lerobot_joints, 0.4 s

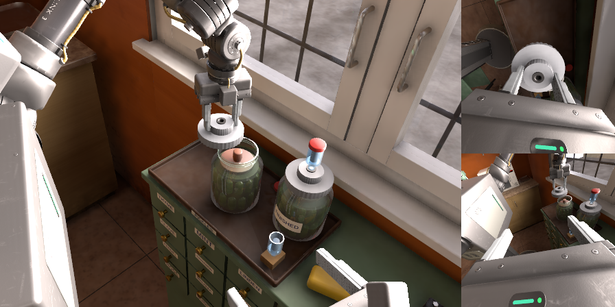R joints 69 68 -26 124 -53 51 -88, 379 -227 383, -7 94 -32, 100 7 0, 110. L joints 133 29 -122 109 -70 33 71, 493 235 233, -1 0 -100, 100 -8 -1, 55. Torso joints 735. Camera 214 -414 803, 31 66 -69, 92 -39 5
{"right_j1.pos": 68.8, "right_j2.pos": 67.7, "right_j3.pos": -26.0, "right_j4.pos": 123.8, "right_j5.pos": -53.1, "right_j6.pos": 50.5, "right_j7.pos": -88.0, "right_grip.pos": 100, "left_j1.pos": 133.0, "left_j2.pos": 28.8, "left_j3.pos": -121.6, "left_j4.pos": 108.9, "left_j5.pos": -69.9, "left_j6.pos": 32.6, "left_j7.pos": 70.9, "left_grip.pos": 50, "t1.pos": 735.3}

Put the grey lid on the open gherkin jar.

{"right_j1.pos": 68.8, "right_j2.pos": 67.6, "right_j3.pos": -26.0, "right_j4.pos": 123.9, "right_j5.pos": -53.1, "right_j6.pos": 50.4, "right_j7.pos": -87.8, "right_grip.pos": 100, "left_j1.pos": 128.5, "left_j2.pos": 23.2, "left_j3.pos": -119.6, "left_j4.pos": 101.8, "left_j5.pos": -70.0, "left_j6.pos": 31.8, "left_j7.pos": 82.9, "left_grip.pos": 41, "t1.pos": 735.3}
